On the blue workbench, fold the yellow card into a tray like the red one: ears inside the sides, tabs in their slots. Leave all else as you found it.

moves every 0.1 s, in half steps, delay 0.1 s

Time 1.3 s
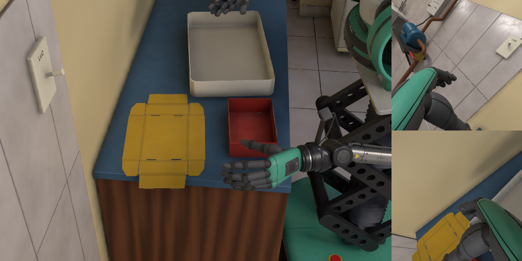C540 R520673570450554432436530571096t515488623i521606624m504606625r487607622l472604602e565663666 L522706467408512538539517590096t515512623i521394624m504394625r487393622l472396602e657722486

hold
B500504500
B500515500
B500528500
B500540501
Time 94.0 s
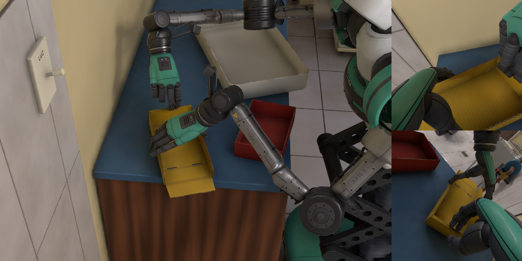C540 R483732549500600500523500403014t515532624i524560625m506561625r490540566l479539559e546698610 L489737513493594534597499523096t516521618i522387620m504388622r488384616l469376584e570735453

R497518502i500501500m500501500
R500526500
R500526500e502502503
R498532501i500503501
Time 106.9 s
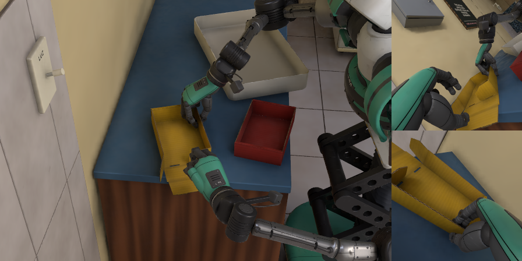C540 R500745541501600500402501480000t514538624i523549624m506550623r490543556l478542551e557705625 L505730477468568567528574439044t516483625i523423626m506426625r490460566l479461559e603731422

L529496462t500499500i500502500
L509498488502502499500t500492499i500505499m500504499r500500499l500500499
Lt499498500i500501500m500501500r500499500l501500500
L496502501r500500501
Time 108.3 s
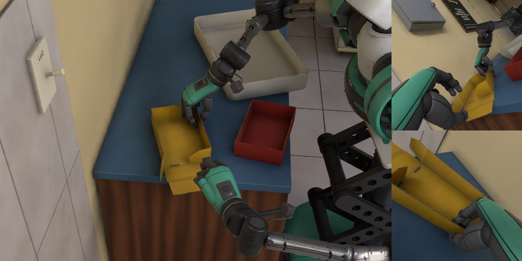C540 R500745541501600500402501480000t514538624i523549624m506550623r490543556l478542551e557705625 L507729471469567567529574439036t515479625i523428626m506428625r490460566l478461560e607730420

L420512525497486500500t500502500i500498500m500498500
L420512525496486498500t500506500i500494500m500494500
L420512525496486498500t500501500i500499500m500499500
L420510525497486500500t500506500i500494500m500494500
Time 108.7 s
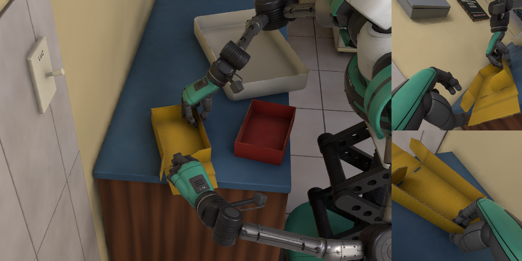C540 R500745541501600500402501480000t514538624i523549624m506550623r490543556l478542551e557705625 L491732476464569563534573440044t515483625i523424626m506424625r490460566l478461560e595730424

L423510525497486500500t500502500i500499500m500499500
L429508526499488498500t500506500i500494500m500494500
L437506530498488497500t500502500i500499500m500499500e456492522
L456506538t501504500i500496500m500496500e470494516
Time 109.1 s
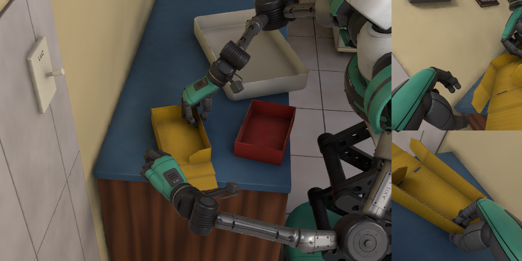C540 R500745541501600500402501480000t514538624i523549624m506550623r490543556l478542551e557705625 L475733481459570559540572443053t514487625i523419626m506419625r490460566l478461560e583730430

L474504548498494501500m500497500
L489506557
L501504556
L523504535500494500500
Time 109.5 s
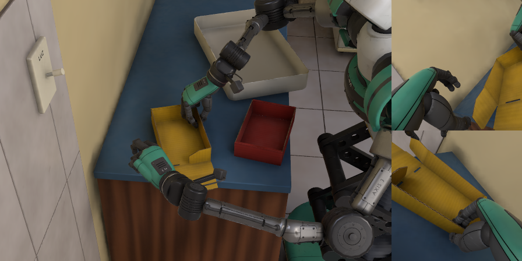C540 R500745541501600500402501480000t514538624i523549624m506550623r490543556l478542551e556705625 L469734490457571556543571444061t515491625i523416626m506415625r490460566l478461560e578730434

L544502514499486498500
L555502508499482498500
L554502516500484500500
L542502531503496500500
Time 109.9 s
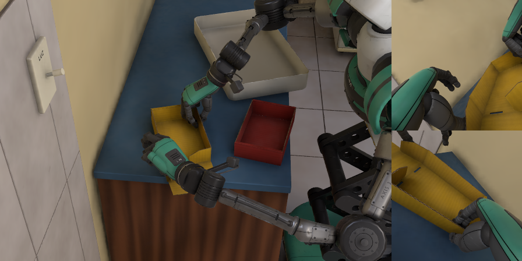C540 R500745541501600500402501480000t514538624i523549624m506550623r490543556l478542551e556705625 L477734495452571552547570447061t515491625i523415626m506415625r490460567l478461560e587732429

L529502543502508499500e508500497
L514502553500514500500t500501499e486502511
L498500555500514500500
L480502552500514500500
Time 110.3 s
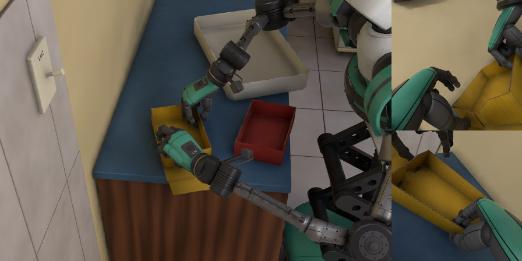C540 R500745541501600500402501480000t514538624i523549624m506550623r490543556l478542551e557705625 L484734503453571553546571446062t515492625i523415626m506415625r490460567l478461560e589732428

L465502543500514500500
L461502528500510500500
L465500517
L478500507t501499501
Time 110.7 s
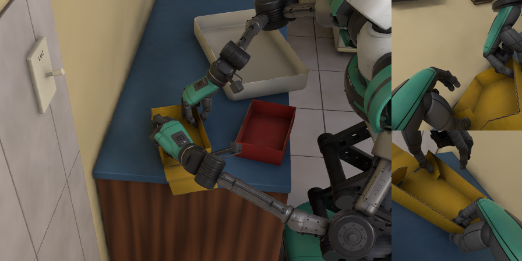C540 R500745541501600500402501480000t514538624i523549624m506550623r490543556l478542551e557705625 L479734512458571557541571442063t515492624i523415626m506415625r490460567l478461560e581733436

L496502498
L524504476500494500500
L550502453502490499500t499497500i500501499m500502500
L554500437502498499500t499497500i500500499r500500499l501500499
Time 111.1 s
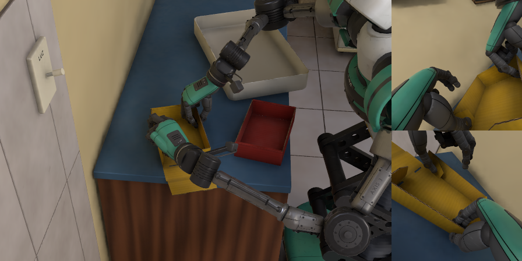C540 R500745541501600500402501480000t515538624i523549624m506550623r490543556l478542551e557705625 L478734511458571557542571443062t516492625i523415626m506415625r490460567l478461560e581733435

L547498427500512500500t500491500i500503500m500505500r500500497l501500498
L543496425501520502500t500499500m500502500r500500499l501500500
L546494426504522502500t500499500m500501500r500500501l500500501
L550494425504518502500t500492499i500506500m500505499r500500499l500500499e543490471
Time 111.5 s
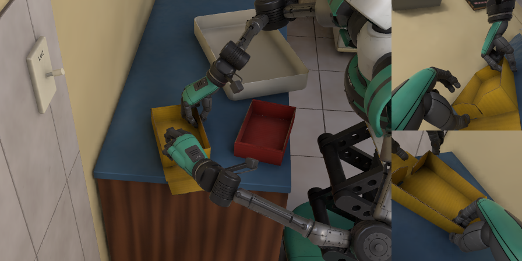C540 R500745541501600500402501480000t515538624i523549624m506550623r490543556l478542551e557705625 L490734497460570559538571441053t516486625i523418625m506419625r490460565l479461559e593732427

L556492425503512500500t499496500i500505500m500505500r500500501l500500501
L558490429503508500500t499496500i500505500m500505500
L558488429503506500500t500498500i500502500m500501500r500500501l500500501
L560490427503506500500t501490498i500505499m500504499r500500498l500500498
